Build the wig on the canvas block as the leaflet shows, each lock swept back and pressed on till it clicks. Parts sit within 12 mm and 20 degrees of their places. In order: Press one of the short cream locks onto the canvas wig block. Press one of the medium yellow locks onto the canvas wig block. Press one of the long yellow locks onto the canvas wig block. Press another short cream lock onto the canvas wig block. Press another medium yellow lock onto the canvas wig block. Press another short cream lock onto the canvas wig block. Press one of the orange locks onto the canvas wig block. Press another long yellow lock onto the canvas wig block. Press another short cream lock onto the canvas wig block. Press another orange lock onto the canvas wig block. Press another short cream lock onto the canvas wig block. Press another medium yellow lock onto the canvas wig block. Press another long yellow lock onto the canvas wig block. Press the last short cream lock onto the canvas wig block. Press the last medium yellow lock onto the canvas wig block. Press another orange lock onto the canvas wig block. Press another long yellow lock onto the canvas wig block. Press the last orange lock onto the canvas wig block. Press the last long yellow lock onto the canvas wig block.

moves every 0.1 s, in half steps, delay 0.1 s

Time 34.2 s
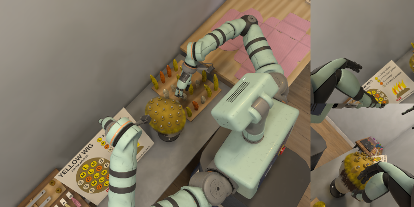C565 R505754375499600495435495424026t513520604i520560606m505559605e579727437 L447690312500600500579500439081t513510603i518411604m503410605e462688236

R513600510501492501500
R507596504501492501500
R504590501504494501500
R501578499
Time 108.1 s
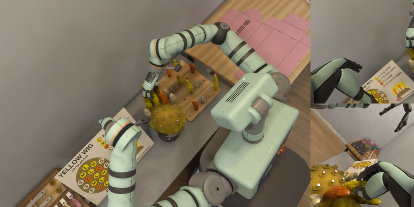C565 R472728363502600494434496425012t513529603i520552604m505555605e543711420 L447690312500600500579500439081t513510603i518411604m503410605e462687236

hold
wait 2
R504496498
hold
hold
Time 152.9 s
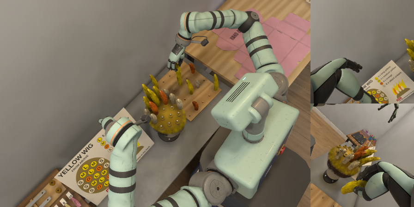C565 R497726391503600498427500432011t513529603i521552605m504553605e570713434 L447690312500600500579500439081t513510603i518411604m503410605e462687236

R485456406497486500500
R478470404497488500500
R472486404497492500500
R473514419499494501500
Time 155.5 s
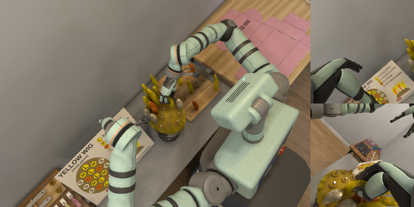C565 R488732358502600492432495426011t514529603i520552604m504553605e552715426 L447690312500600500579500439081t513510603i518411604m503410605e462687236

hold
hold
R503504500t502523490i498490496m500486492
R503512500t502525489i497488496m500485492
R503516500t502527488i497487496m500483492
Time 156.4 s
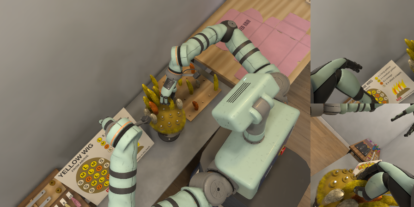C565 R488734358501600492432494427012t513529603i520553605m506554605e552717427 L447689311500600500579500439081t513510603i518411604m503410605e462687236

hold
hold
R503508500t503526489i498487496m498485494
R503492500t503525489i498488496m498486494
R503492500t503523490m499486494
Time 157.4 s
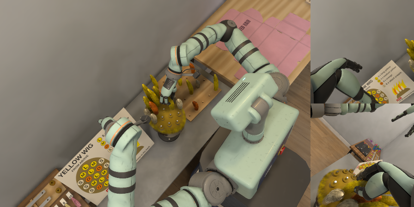C565 R488733358502600492433496426013t513528604i520553605m504554606e552716426 L447689312500600500579500439081t513510603i518411604m503410605e462687236

Rt500499500i500501500m500501500
Rt500499500i500502500m500501500
Rt500499500i499502500m500501500
Rt500499500m500501500
R504496498t500498500i500502500m500502500
R513490493t500498500i500502500m500502500
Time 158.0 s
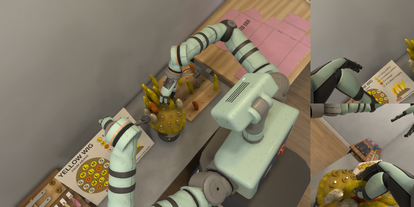C565 R488733358502600492432495426017t513526604i520555605m504557606e552716426 L447690312500600500579500439081t513510603i518411604m503410605e462687236

R524484490i500501500
R538482503t500498500m500501499
R549486524i500499500
R548502560
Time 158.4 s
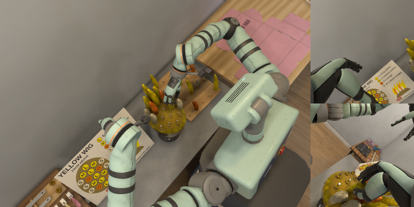C565 R495730359502600492432495426021t512524604i520556605m504560606e557714429 L447690311500600500579500439081t513510603i518411604m503410605e462687236

R540520588t500497500i500502500m500500499
R532538597500498500500t500496500i500503500m501501500
R526548594501496501500
R522554590504496501500
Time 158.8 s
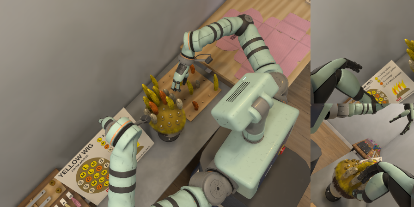C565 R502737379501600492433494426026t512521604i520558605m505560605e573722436 L447690312500600500579500439081t513510603i518411604m503410605e462687236

R520560586504496501500t500498501i500501500
R520568580503496503500
R519574576503496503500
R519578570504496501500
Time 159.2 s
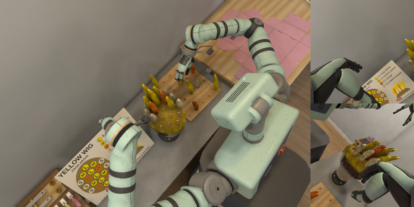C565 R505753398499600494436494423028t512519605i520559605m505560605e586731437 L447689312500600500579500439081t513510603i518411604m503410605e462687236

R517582563503496503500
R515590553503496503500
R512594545
R511588532503498500500
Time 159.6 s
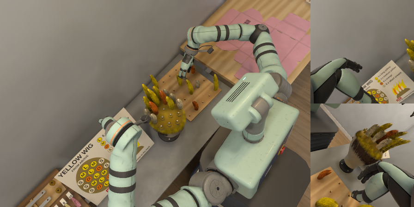C565 R508773410497600495438494422028t512519605i520559605m505560605e593742436 L447689312500600500579500439081t513510603i518411604m503410605e462687236

R508580521501498501500
R504562510
R503540503
R503518500503500500500
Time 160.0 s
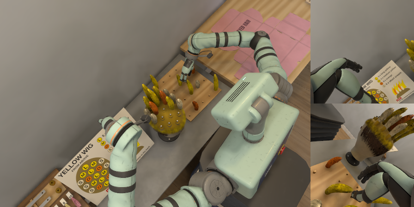C565 R509787414497600495439494421028t512519605i520559605m505560605e595750434 L447689312500600500579500439081t513510603i518411604m503410605e462687236

hold
hold
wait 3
R500496497
hold
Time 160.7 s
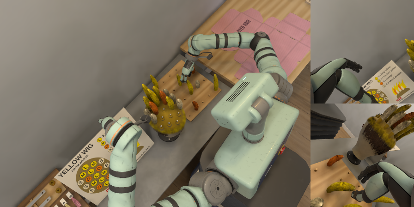C565 R509788414497600496439495421028t512519605i520559605m505560605e595750434 L447690312500600500579500439081t513510603i518411604m503410605e462687236

hold
hold
R503510497
R507524496
R511538491
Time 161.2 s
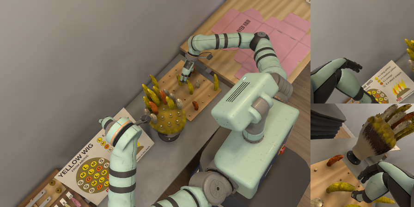C565 R509790413497600496439495421028t512519605i520559605m505560605e595751434 L447690312500600500579500439081t513510603i518411604m503410605e462687236

R514548488500502500500t501504500i500498500m500497500
R515544487t501504499i500499500m500499500
R515534487t501512497i500496499m500495498
R508518491t500501500i500500501m501500500
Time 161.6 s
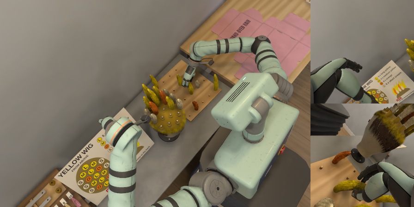C565 R512799411497600496438495421023t513522604i520558605m505558605e598756432 L447689312500600500579500439081t513510603i518411604m503410605e462687236

Rt501507498i500497499m500496499
R501498499t501513496i499493498m500493498
Rt502520493i499489497m499489497
Rm499490496
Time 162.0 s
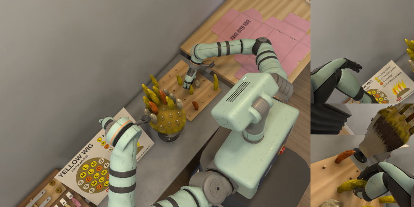C565 R512801410497600496438495421014t513528603i520555604m505555604e598757432 L447690312500600500579500439081t513510603i518411604m503410605e462687236

R501494499t501518493m500490496
R501482499t501518493i499490497m500489496
R501466496t501519493
R501444490i498490497
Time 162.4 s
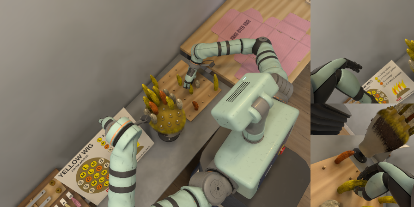C565 R512799410497600496439495421013t513529603i520554605m505554605e598755432 L447690312500600500579500439081t513510603i518411604m503410605e462687236

R503426486
R501410479
R499402472
R498400465497498500500
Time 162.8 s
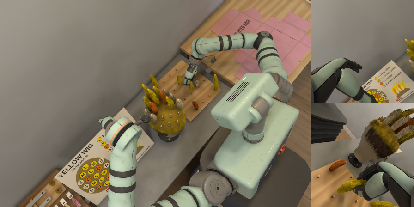C565 R512782407497600496438495421013t513529603i520554605m505555605e597745435 L447689312500600500579500439081t513510603i518411604m503410605e462687236

R496400460
R495402459497498497500
R495404456497496497500
R493406452
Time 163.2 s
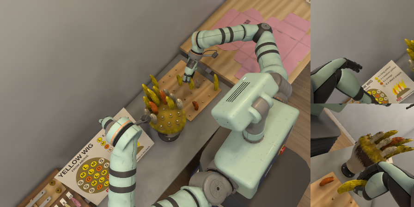C565 R511761398498600495440495420013t513529603i520554605m505554605e592734437 L447690312500600500579500439081t513510603i518411604m503410605e462687236

R490406449497496500500
R489408448
R486410445497498500500
R483414442497496500500
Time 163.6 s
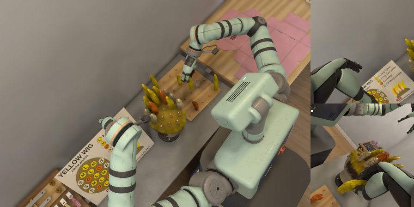C565 R509741387498600494441494419013t513529603i520554605m505554605e582723437 L447690312500600500579500439081t513510603i518411604m503410605e462687236

R482416441497496500500
R476418438499498499500
R472422434497498500500
R465428433497498500500
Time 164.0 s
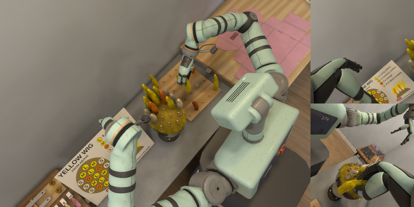C565 R504723373500600493443494418013t513529603i520554605m505554605e567711433 L447690312500600500579500439081t513510603i518411604m503410605e462687236

R457436432497498500500
R443454432497498500500
R431474439499498501500
R426502462
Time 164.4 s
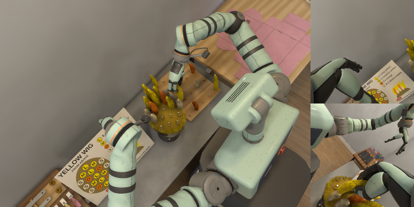C565 R493711358501600491445493417013t513529603i520554605m505554605e550703423 L447690312500600500579500439081t513510603i518411604m503410605e462687236

R430524486
R449528507
R469524518
R488514513
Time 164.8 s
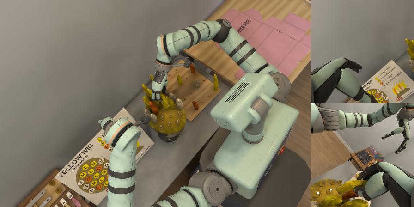C565 R480716355501600491445493417013t513529603i520554605m505554605e543706418 L447690312500600500579500439081t513510603i518411604m503410605e462687236

hold
hold
hold
Rt500519492i499491497m500489495
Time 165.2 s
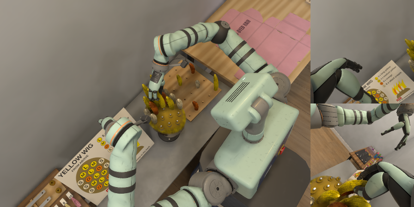C565 R478717356500600491445493417013t513529603i520554605m505554605e543707418 L447690312500600500579500439081t513510603i518411604m503410605e462687236

hold
hold
R506498503
hold
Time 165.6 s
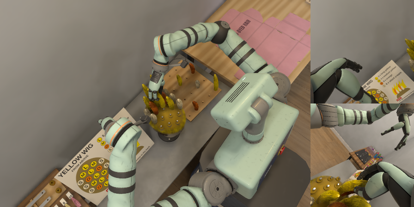C565 R478717357500600491445493417013t513529603i520554605m506555605e543707418 L447690312500600500579500439081t513510603i518411604m503410605e462687236

hold
hold
R504512501
R504528501499500501500
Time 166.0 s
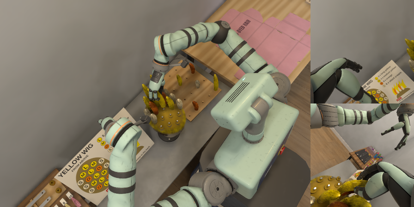C565 R479718357500600491445493417013t513529603i520554605m506555605e543708419 L447690312500600500579500439081t513510603i518411604m503410605e462687236

R504532501
R504530501500500503500
R506522500
R504514498
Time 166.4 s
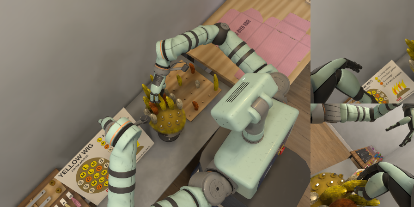C565 R479725357499600491445492417013t513529603i520554605m506555605e544713421 L447690312500600500579500439081t513510603i518411604m503410605e462687236

R503510500
R503510500
R503506500
hold
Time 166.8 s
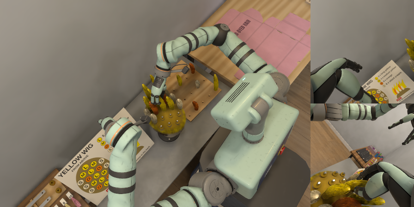C565 R479728357499600491445492417013t513529603i520554605m506555605e544715421 L447690312500600500579500439081t513510603i518411604m503410605e462687236

hold
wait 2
R503504500t502523490i498489497m499486494
R504512501t503525488i498488496m499485493
R504516501t503527487i498487496m499483492
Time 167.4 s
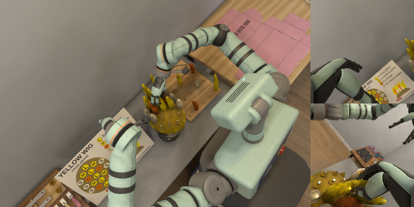C565 R479729357499600491445492417012t513529603i520554605m506554605e544716421 L447690312500600500579500439081t513510603i518411604m503410605e462687236

R503518500
R503524500
R503528500t504527487i498486495m498484494
hold
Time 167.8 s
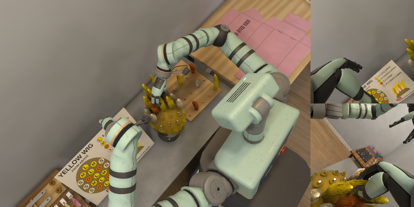C565 R479730357498599490445490417012t512529603i520553605m506555604e544717422 L447689311500600500579500439081t513510603i518411604m503410605e462687236

hold
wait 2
R501526499t505531483i497484494m500483492
Rt505532483i497483494m500482492
hold
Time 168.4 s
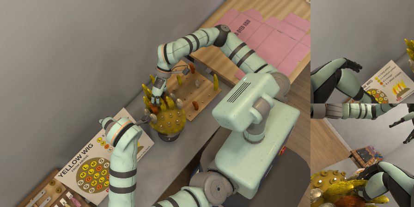C565 R479730357498599490445490417011t512530603i521553605m503554604e544717422 L447690312500600500579500439081t513510603i518411604m503410605e461687236

R501526499
hold
hold
R500506497t505528486i496484495m503486494
R500490497t504525488i496485495m503487494
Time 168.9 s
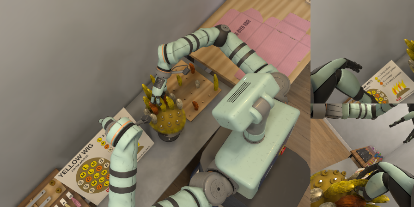C565 R479730357498599490445491417010t512531603i521554605m501552604e544717422 L447689312500600500579500439081t513510603i518411604m503410605e461687236

R501488496t504524489i497486495m503488494
Rt503523490i498487496
Rt502523490i498488496m502489494
Rt502522490i497489496
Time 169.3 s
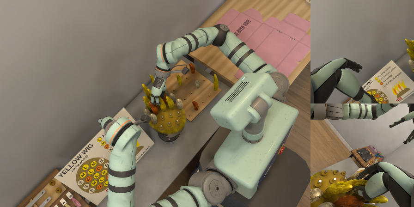C565 R479729357499600491445492417011t513529603i521554605m504553605e544716421 L447690312500600500579500439081t513510603i518411604m503410605e462687236

Rt501517493i498492497m501491496
Rt500506498i499497499m500496499
Rt500499500i500501500m499500500
Ri500501500m499500499
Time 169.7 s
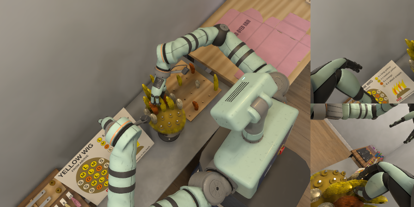C565 R479729357499600491445492417014t513527604i521554605m504554606e544715421 L447689312500600500579500439081t513510603i518411604m503410605e462687236

Rt500499499i500502500m499501499
Ri501503500m500502499
R504496501t501499500m500503500
R510486498t501498500
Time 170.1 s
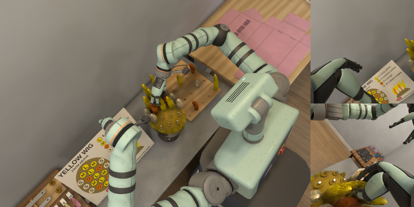C565 R479729357499600491445492417019t513525603i522557605m503556605e544715421 L447689312500600500579500439081t513510603i518411604m503410605e462687236

R520474494t500497500i500501500m500501500
R535466501t500497500i499500500m501500500
R547466517
R555490547t500498501i499500500m501500500
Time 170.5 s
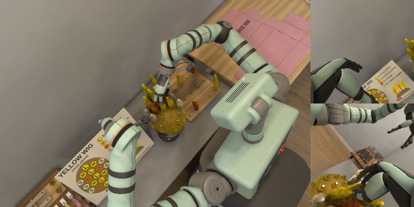C565 R485722358498600491445492417022t513523604i521557605m504558605e549711424 L447690311500600500579500439081t513510603i518411604m503410605e462687236

R557522574500502500500t500497501i499502500m501502500
R553546584501504499500
R547558581503504497500t500498500
R543566577503506497500
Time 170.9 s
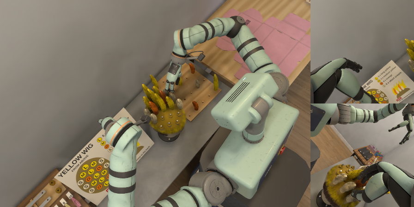C565 R496731375498600492443492418027t513520604i520559605m505559605e565719433 L447690312500600500579500439081t513510603i518411604m503410605e462687236

R543568574504508498500
R544570570506508497500
R544572567506508497500
R542576566504508498500
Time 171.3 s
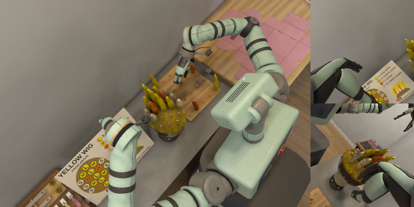C565 R505747391499600495438495422028t513519604i520559605m505559605e582728437 L447689312500600500579500439081t513510603i518411604m503410605e462687236

R541576564504508498500
R542578563506508497500
R542580560506508497500
R542580557504506498500e556536490
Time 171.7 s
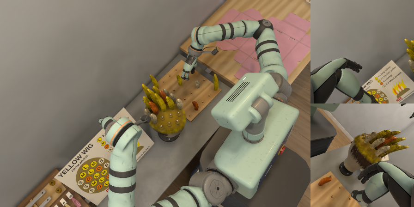C565 R513765406500600498433498426028t513519604i520559605m505559605e598734437 L447689312500600500579500439081t513510603i518411604m503410605e462687236

R541580553504506498500
R538578547
R533570540503504500500
R523554528
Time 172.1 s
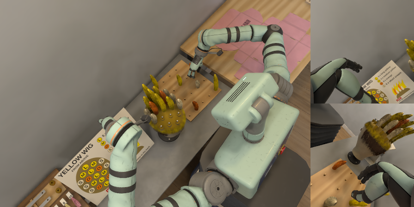C565 R521783417500600499430499428028t513519604i520559605m505559605e608741435 L447689312500600500579500439081t513510603i518411604m503410605e462687236

R514536514
R507518504501500499500
hold
hold
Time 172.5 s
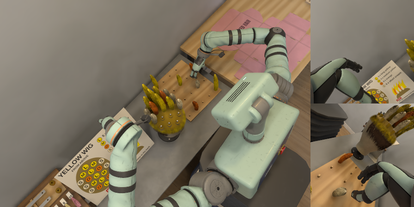C565 R523788419500600500430500428028t513519604i520559605m505559605e610743434 L447689312500600500579500439081t513510603i518411604m503410605e462687236

hold
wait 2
R498496496
hold
R500496497
